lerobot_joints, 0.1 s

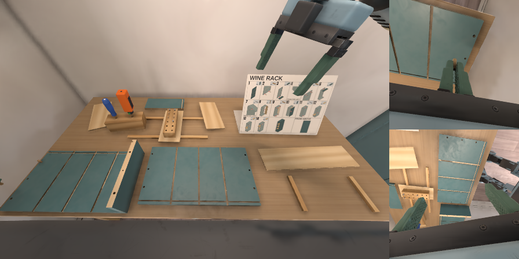R joints 126 39 -64 95 112 -114 -44, 462 -189 422, -6 17 -98, -94 -35 0, 108. L joints 73 108 -71 98 102 -57 -11, 322 655 138, 18 0 -98, 0 100 0, 6. Torso joints 423. Base. Head 0 50. Camera 183 0 566, 64 0 -77, 0 -100 0
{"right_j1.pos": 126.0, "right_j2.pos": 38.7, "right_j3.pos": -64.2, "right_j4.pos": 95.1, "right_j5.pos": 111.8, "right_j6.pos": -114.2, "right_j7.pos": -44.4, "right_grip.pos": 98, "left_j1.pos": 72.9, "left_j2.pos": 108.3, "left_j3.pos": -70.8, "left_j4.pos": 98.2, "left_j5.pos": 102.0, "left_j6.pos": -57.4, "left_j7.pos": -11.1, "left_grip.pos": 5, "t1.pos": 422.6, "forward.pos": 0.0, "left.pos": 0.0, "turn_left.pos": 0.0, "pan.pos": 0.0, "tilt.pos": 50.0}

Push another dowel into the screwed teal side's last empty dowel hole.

{"right_j1.pos": 126.0, "right_j2.pos": 38.7, "right_j3.pos": -64.2, "right_j4.pos": 95.0, "right_j5.pos": 111.7, "right_j6.pos": -114.3, "right_j7.pos": -44.4, "right_grip.pos": 98, "left_j1.pos": 73.0, "left_j2.pos": 108.5, "left_j3.pos": -74.8, "left_j4.pos": 91.7, "left_j5.pos": 106.4, "left_j6.pos": -55.2, "left_j7.pos": -19.8, "left_grip.pos": 0, "t1.pos": 422.6, "forward.pos": 0.0, "left.pos": 0.0, "turn_left.pos": 0.0, "pan.pos": 0.1, "tilt.pos": 50.0}
